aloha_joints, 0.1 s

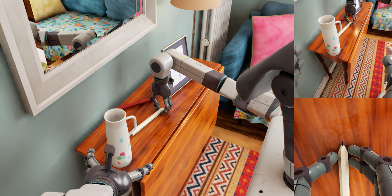R joints 56 50 -18 66 -129 101 3, 647 -519 17, 0 0 -100, -99 17 0, 16, tips 0 -17 146, 12 16 147, -12 16 147. L joints 62 48 -36 130 -101 59 -98, 486 3 281, 36 -80 -48, -93 -35 -11, 126, tips 0 75 145, 12 -74 147, -12 -74 147. Torso joints 132. Camera 184 349 809, 42 -68 -60, -86 -50 -3
[1.082, 0.839, -0.621, 2.275, -1.763, 1.037, -1.713, 1.00, 0.000, 0.075, 0.145, 0.012, -0.074, 0.147, -0.012, -0.074, 0.147, 0.981, 0.876, -0.322, 1.157, -2.251, 1.755, 0.045, 0.13, 0.000, -0.017, 0.146, 0.012, 0.016, 0.147, -0.012, 0.016, 0.147, 0.132]

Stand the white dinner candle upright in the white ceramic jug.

[1.083, 0.839, -0.621, 2.275, -1.763, 1.037, -1.713, 1.00, 0.000, 0.075, 0.145, 0.012, -0.074, 0.147, -0.012, -0.074, 0.147, 0.981, 0.875, -0.323, 1.156, -2.252, 1.756, 0.045, 0.00, 0.000, -0.011, 0.146, 0.012, 0.011, 0.147, -0.012, 0.011, 0.147, 0.132]
